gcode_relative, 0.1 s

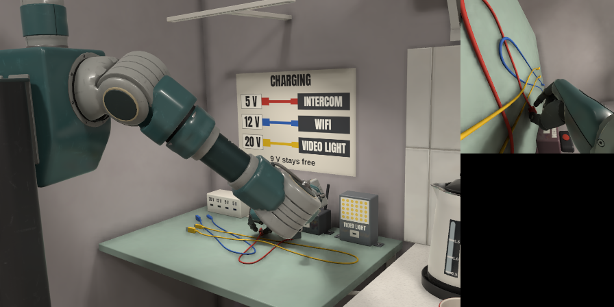R 591 -209 19, 59 32 -74, -20 95 25, 5, tips 15 32 124, 15 61 125, 6 43 74, -10 40 66, -21 39 60. Base. Camera -595 -589 455, 92 36 -17, 35 -93 -5

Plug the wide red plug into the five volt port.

G91 G1 X-0.8 Y2.2 Z-2.1 A-2.4 B-0.6 C0.0 S5.0
